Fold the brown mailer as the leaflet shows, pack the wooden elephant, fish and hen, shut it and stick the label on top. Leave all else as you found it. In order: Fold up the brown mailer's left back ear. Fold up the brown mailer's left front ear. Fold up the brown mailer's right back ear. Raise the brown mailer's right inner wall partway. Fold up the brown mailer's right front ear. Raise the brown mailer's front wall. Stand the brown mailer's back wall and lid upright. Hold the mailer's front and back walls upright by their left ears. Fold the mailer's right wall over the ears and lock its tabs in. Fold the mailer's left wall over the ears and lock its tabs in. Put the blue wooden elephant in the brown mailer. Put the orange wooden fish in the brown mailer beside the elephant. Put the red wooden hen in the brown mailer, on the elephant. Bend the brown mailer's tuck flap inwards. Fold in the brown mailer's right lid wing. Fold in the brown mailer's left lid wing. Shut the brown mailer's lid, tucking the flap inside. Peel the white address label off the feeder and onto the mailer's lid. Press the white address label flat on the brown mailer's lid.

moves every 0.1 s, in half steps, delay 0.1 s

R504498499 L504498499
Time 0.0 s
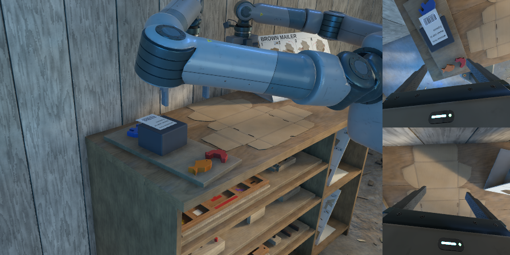C524 R552614623500600500585500553128e637557618 L500598514500600500585500553128e490545431

R504494499 L504494499
R502484500e495488497 L502484500e499486504
R502468500e495472497 L502468500e499470504
R502452500e495456497 L502450500e499452504
R503438497e495444497 L504436499e499442504
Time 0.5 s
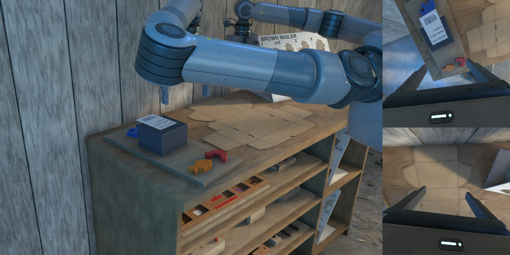C524 R552612623500600500585500553128e637555618 L500596514500600500585500553128e490543431

R503428497e495438497 L504428499e499436504
R504428499e495436495 L504428499e499434504
R502430500e495438495 L502430500e499436504
R502436500e495440497 L502436500e499438504
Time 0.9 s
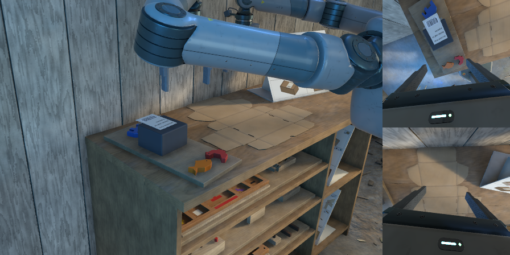C524 R553602623500600500585500553128e637546618 L500586514500600500585500553128e490534431

R502438500e495440497 L502436500e499438504
R504438499e495440497 L504438499e499438504
R504438499e495440497 L504436499e499438504
R504436499e495442497 L504436499e499438504
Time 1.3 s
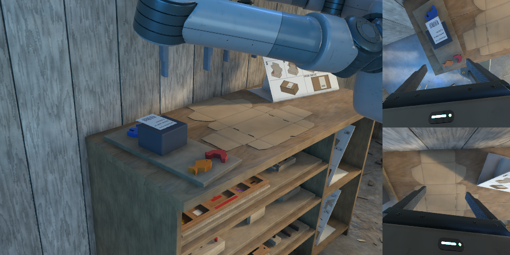C524 R552592623500600500585500553128e637536618 L500576514500600500585500553128e490524431

R504438499e495442497 L504438499e498438502
R504446499e495446497 L504446499e498440502
R504462499e496458499 L504460499e498452502
R504478499
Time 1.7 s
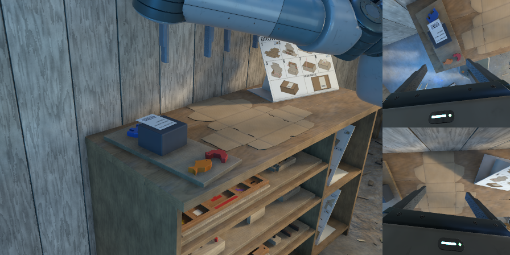C524 R552581623500600500585500553128e637524618 L500565514500600500585500553128e490512431

hold
hold
hold
hold
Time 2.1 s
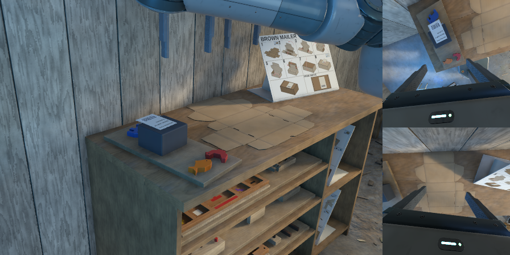C524 R553580623500600500585500553128e637523618 L500564514500600500585500553128e490510431

hold
hold
B499501500
B491505502
B477513504
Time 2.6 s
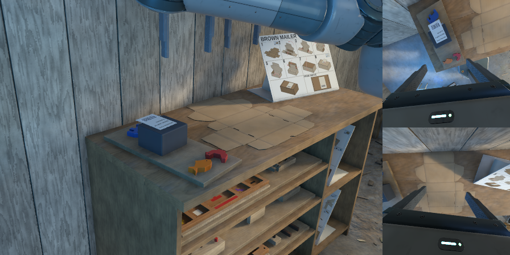C524 R552580623500600500585500553128e637523616 L500564514500600500585500553128e490510429

B466520506
B460523507
B462522507
B471517505
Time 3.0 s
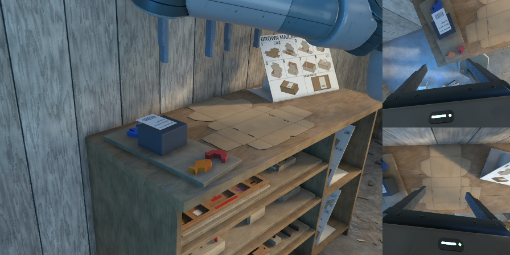C524 R551579606500600500584500555128e636522603 L500564496500600500584500555128e492511412

B485509502
hold
hold
hold
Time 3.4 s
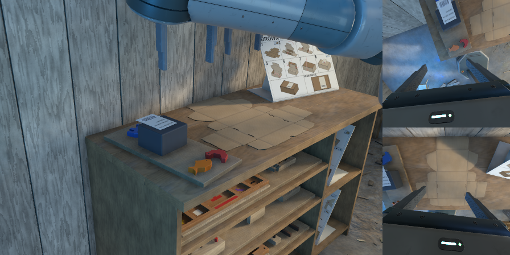C524 R550580595500600500583499555128e635523593 L500564485500600500583500555128e492510403

hold
hold
R502494491
hold
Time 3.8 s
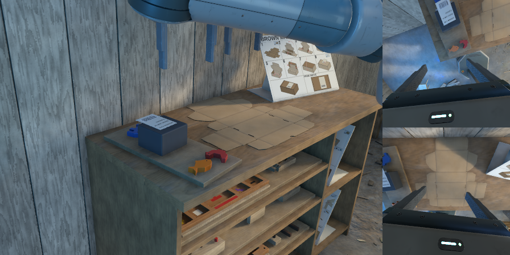C524 R550579596500600500583500555128e635522594 L500564486500600500583500555128e492511402

hold
L503498503
hold
hold
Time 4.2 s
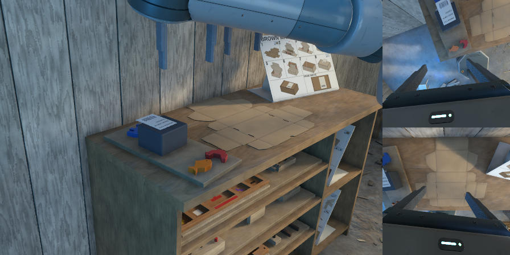C524 R550580596500600500583500555128e635523593 L500564486500600500583500555128e492510402

hold
hold
hold
R503500497
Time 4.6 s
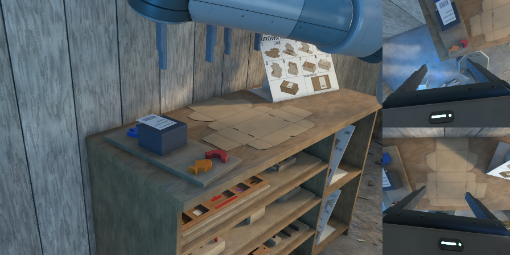C524 R550580596500600500583500555128e635523593 L500564486500600500583500555128e492510402

R500502492497502503500
R498502484493506506500
R495504477487508507500e502508502
R493508469484510510500e505508505
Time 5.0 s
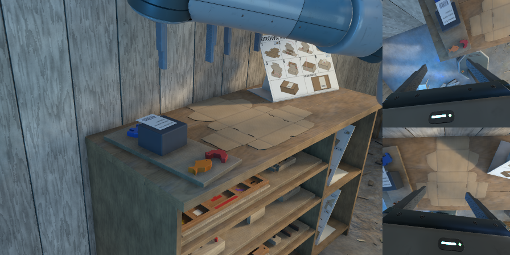C524 R549580595499600499584501554128e635523594 L500564486500600500583500555128e492510402

R489508461480514511500e505510505
R487508452474518512500e512516508
R485506442468522513500e514522509
R483504434462526515500e519524512
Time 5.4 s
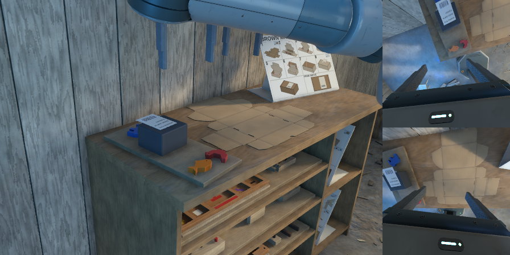C524 R547582589493599489587511548128e637525595 L500564486500600500583500555128e492510402

R481498426458530516500e524524513 Le499498504
R480490422452534515500e526526517
R479482417448538514500e528530516
R478472413441542511500e532532515 Le499500504
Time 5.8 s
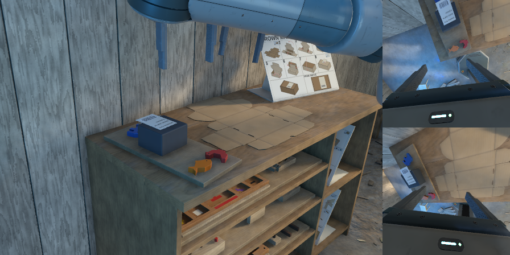C524 R544582578482594470592527529128e641528597 L500564486500600500583500555128e492510402

R478460413434546509500e533532517
R477446417428548506500e539532518
R478432423422550501500e543534517
R479420433418550498500e545532516
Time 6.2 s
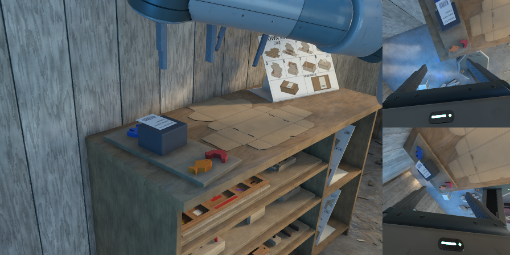C524 R540577565467578447593536495128e647532600 L500564486500600500583500555128e492510402

R479408445415552495500e545532516
R479398462412552491500e547528516
R479390478409552488500e544528515
R479384499406550484500e548522514
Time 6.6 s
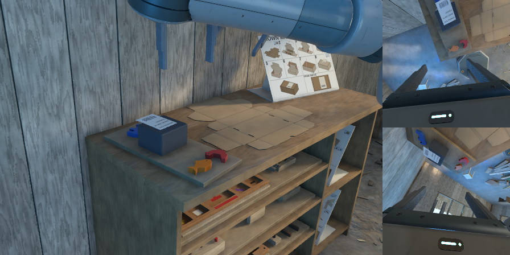C524 R536564555450550429586523455128e655536603 L500564486500600500583500555128e492511402

R479382517404550483500e542518513
R480386537403550481500e544516513
R478394558403550479500e546510512
R480404574402548477500e543508511
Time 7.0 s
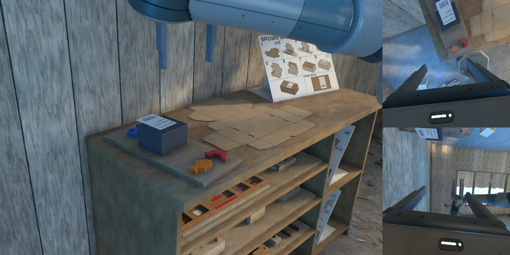C524 R531544557431515430567479429128e665538606 L500564486500600500583500555128e492511402

R482418592404548473500e545504510
R485438606403548469500e541504509
R491458615402548467500e543504509
R497482622401548463500e545502508
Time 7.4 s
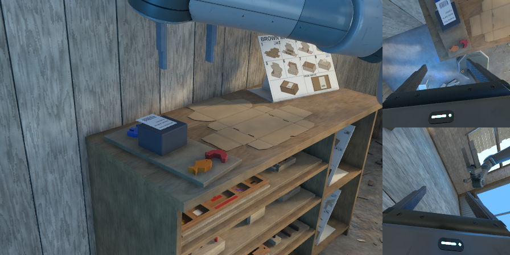C524 R528531572414493449542433439128e672538608 L500564486500600500583500555128e492511402

R505508622401546461500e547498508
R515532620402546457500
R524558614401544455500
R534580605403544452500
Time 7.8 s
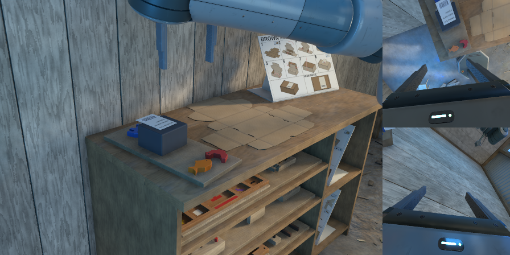C524 R528531589404492474516405472128e678537609 L500564486500600500583500555128e492511402

R546598592404544450500
R558614575406542448500e548494503
R573624557409542445500e544494502
R587636540413540442500e546492502
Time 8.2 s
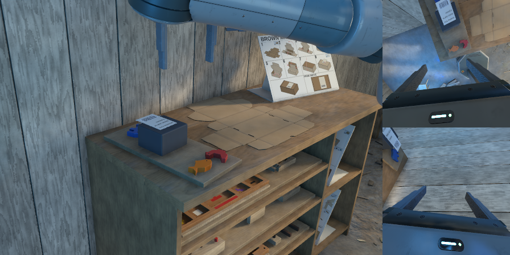C524 R535548606401515499486406532128e688537610 L500564486500600500583500555128e492511402

R602642524420538438500e541492501
R615640509430536434500e543492500
R623628499442530433500e537490500
R627612491455524436500e531492499
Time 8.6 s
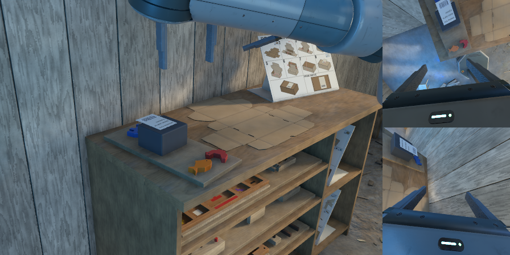C524 R548568610410544506472433569128e694537610 L500564486500600500583500555128e492510402

R624592488468516440500e529490500
R623574488479508443500e522494499
R619558491488502445500e516498498
R616544494492496448500e514498499
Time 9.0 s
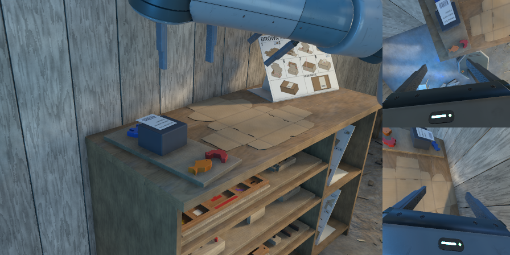C524 R568585609430572502463462585128e700536610 L500564486500600500583500555128e492511402

R610534497498492453500e514500499
R604524499500488457500e512500499
R598514500501486461500e510498500
R595508501500486463500e504502499
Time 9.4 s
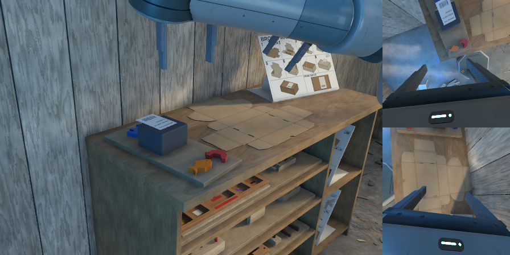C524 R585592608451587498453476585128e704536609 L500564486500600500583500555128e492511402

R588504500500484465500e502502500
R582500500499484469500e502498500
R576500499500486471500e500498500
R569496499499486476500e502502500
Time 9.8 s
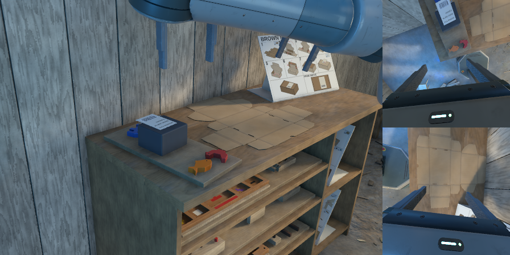C524 R600593608470595495443486581128e706536609 L500564486500600500583500555128e492510402

R561494498499488478500e500500500
R555494498498490482500e502502500
R549494497498492484500e502504500
R540494497499492486500
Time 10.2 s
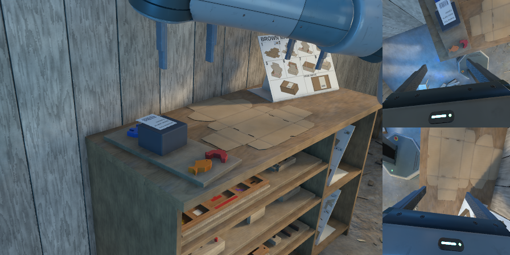C524 R611592608483598492435495576128e707536609 L500564486500600500583500555128e492511402

R532494497
R522496497498496492500
hold
R508498498
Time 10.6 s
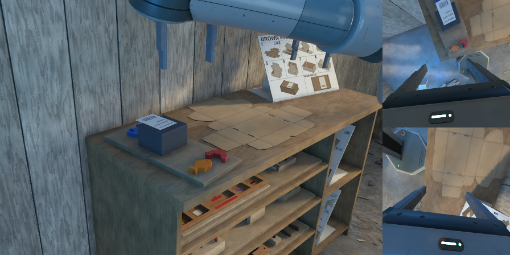C524 R615592608489599491433499574128e708536609 L500564486500600500583500555128e492511402

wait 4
R504498499
hold
R506496499
hold
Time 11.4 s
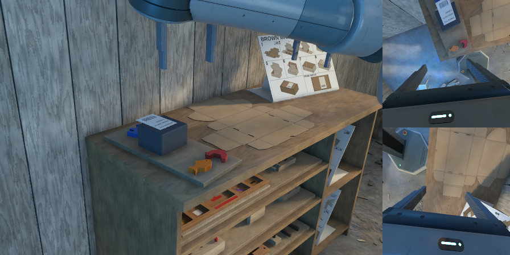C524 R616592608490599490433500574128e708535609 L500564486500600500583500555128e492511402

R503498497
hold
hold
R484516491500500500496 L512526534500498500486
R467532483500500500492 L520554569500496500472
